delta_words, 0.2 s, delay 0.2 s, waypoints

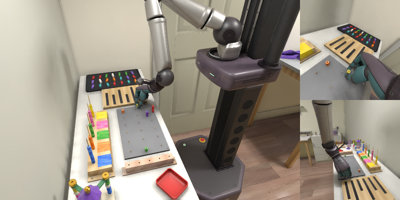R -69 595 778, -30 94 -17, -48 0 87, 2, tips 16 33 125, 16 57 126, 6 44 74, -10 40 66, -21 39 59. Base. Camera 611, -1 59 81, 100 1 0

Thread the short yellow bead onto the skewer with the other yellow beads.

R right 1 up 16 away 1 ccw 1 close 2t500507497i501494498m500500495r500500495l501500496 B500500500
